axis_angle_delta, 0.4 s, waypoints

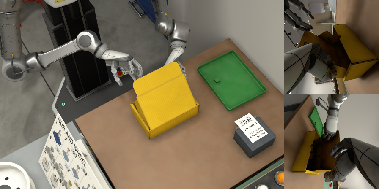R 457 6 186, 72 -14 -68, 37 90 21, 57, tips 13 14 134, 26 87 135, 6 87 135, -11 44 72. L 556 195 119, 86 0 -50, -7 99 -12, 0, tips 16 -36 133, 24 -50 134, 5 -50 134, -11 -47 60. Base. Camera 1364 -413 1646, -47 25 -85, 53 84 -5

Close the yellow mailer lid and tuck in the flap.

right position: -0.8 1.4 3.5; rotation: 0.59 0.52 -0.62 18.0; gripper: 6.6; thumb: -0.1 -0.5 0.0; index: 0.0 0.7 0.0; middle: 0.0 0.7 0.0; ring: 0.0 0.0 0.0
left position: 0.1 0.0 -0.1; rotation: -0.13 0.99 0.00 0.3; thumb: 0.3 -1.9 -0.6; index: -0.2 0.7 -0.3; middle: 0.0 0.6 -0.3; ring: 0.0 0.1 0.0
base: 0.0 0.0 0.0
